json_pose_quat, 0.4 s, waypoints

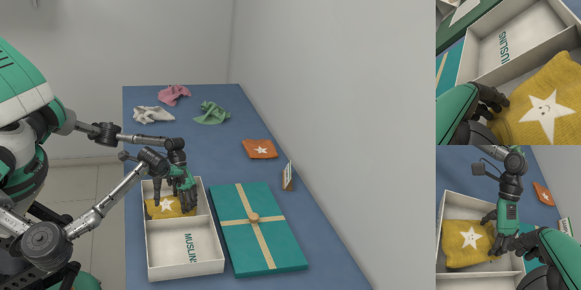R 541 -30 204, 0 0 -100, 30 95 0, 91, tips 15 -6 124, 21 100 126, 4 100 125, -12 101 121, -28 100 105. L 577 133 30, -1 -1 -100, -46 89 0, 86, tips 15 3 125, 21 -98 126, 4 -98 125, -13 -92 121, -28 -95 107. Base. Camera 680 -1005 990, 2 85 -52, 100 2 7
{"right": {"position": [0.541, -0.030, 0.204], "rotation": [0.002, 0.154, 0.988, 0.002], "gripper": 0.091, "thumb": [0.015, -0.006, 0.124], "index": [0.021, 0.100, 0.126], "middle": [0.004, 0.100, 0.125], "ring": [-0.012, 0.101, 0.121], "little": [-0.028, 0.100, 0.105]}, "left": {"position": [0.577, 0.133, 0.030], "rotation": [0.003, 0.237, -0.971, 0.002], "gripper": 0.086, "thumb": [0.015, 0.003, 0.125], "index": [0.021, -0.098, 0.126], "middle": [0.004, -0.098, 0.125], "ring": [-0.013, -0.092, 0.121], "little": [-0.028, -0.095, 0.107]}, "base": [0.000, 0.000, 0.000]}

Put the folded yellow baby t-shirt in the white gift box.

{"right": {"little": [-0.028, 0.100, 0.104]}, "left": {"position": [0.576, 0.133, 0.064], "rotation": [0.004, 0.237, -0.971, 0.002], "gripper": 0.091, "thumb": [0.015, 0.007, 0.125], "index": [0.021, -0.100, 0.126], "middle": [0.004, -0.100, 0.125], "ring": [-0.013, -0.100, 0.121], "little": [-0.028, -0.100, 0.105]}}
